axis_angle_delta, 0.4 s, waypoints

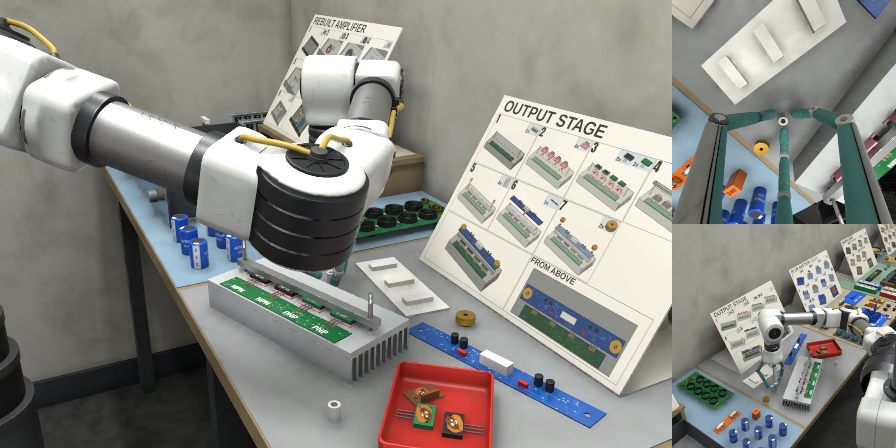R 488 -247 799, 0 0 -100, -99 -16 0, 26, tips 0 -19 199, 17 10 199, -17 10 199. Base. Camera -59 -1003 1246, 55 75 -36, 80 -59 0

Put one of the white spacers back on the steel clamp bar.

position: 0.0 0.0 0.0; rotation: 0.98 -0.01 -0.21 0.4; gripper: 1.7; thumb: 0.0 0.5 0.0; index: -0.4 -0.3 0.0; middle: 0.3 -0.2 0.0
base: 0.0 0.0 0.0
